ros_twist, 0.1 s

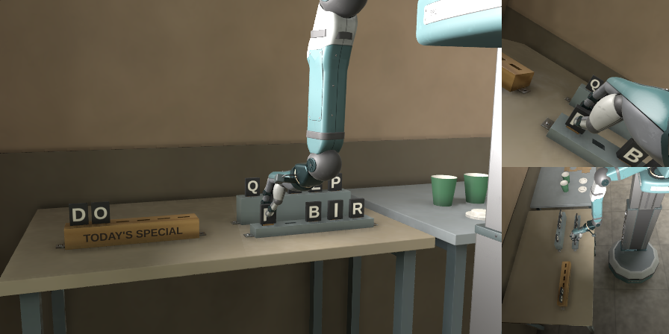R 222 -555 869, 26 -38 -89, 0 -92 39, 6, tips 15 33 124, 21 53 126, 4 53 125. Base. Camera 620 585 1153, -29 -94 -14, -95 30 0

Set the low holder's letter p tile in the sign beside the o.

twist: {linear: {x: 0.000, y: 0.002, z: 0.128}, angular: {x: 0.00, y: 0.00, z: 0.00}}
gripper: {position: 0.000}
thumb: {thumb_x: 0.000, thumb_y: 0.000, thumb_z: 0.000}
index: {index_x: 0.000, index_y: 0.000, index_z: 0.000}
middle: {middle_x: 0.000, middle_y: 0.000, middle_z: 0.000}
cmd_vel: {linear: {x: 0.000, y: 0.000}, angular: {z: 0.00}}
